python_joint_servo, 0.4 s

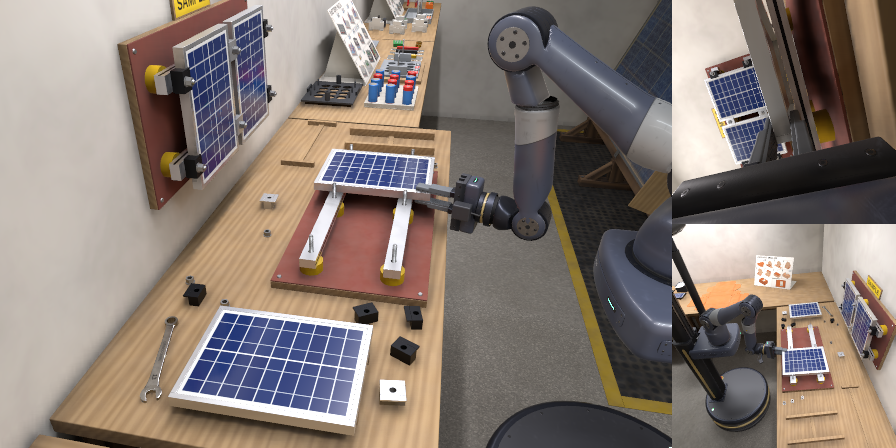R joints 26 70 118 -11 -98 -92, 504 -171 73, 96 -27 1, 0 0 -100, 18. Torso joints 533. Base. Camera 496 846 604, 16 -84 -52, -98 -19 1
arm.servo_j([0.454, 1.220, 2.065, -0.183, -1.719, -1.598])
arm.gripper.move(0.018)
torso.move(0.533)
base.move(0.000, 0.000, 0.000)

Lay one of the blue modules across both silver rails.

arm.servo_j([0.453, 1.262, 2.039, -0.184, -1.756, -1.609])
arm.gripper.move(0.000)
